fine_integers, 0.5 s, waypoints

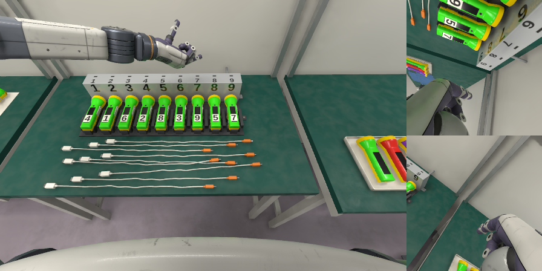R 347 -440 443, 0 0 -100, 100 0 0, 72, tips 15 -12 123, 15 105 124, 6 44 75, -10 40 66, -21 39 60. L 691 46 303, 83 -54 12, 26 57 78, 71, tips 15 12 123, 15 -104 124, 6 -44 75, -10 -40 66, -21 -39 60. Base. Head 0 55. Camera 122 0 606, 57 0 -82, 0 -100 0
34740,-43976,44271,-22201,-22220,-20,7182,1511,-1230,12299,1517,10541,12369,596,4362,7469,-1006,4016,6640,-2104,3872,5975,69079,4594,30273,9835,10791,2650,7089,1514,1230,12299,1536,-10367,12441,599,-4352,7466,-970,-3998,6610,-2135,-3872,5993,0,0,0,6,9612

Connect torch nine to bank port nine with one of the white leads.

34744,-43977,44236,-22204,-22222,-7,7180,1492,-1200,12307,1504,10566,12417,595,4360,7457,-1016,3955,6639,-2074,3866,5968,67083,21327,17765,4991,20267,5918,7091,1504,1197,12309,1608,-10566,12420,597,-4350,7455,-973,-4002,6590,-2129,-3902,5967,0,-5,0,2,9611
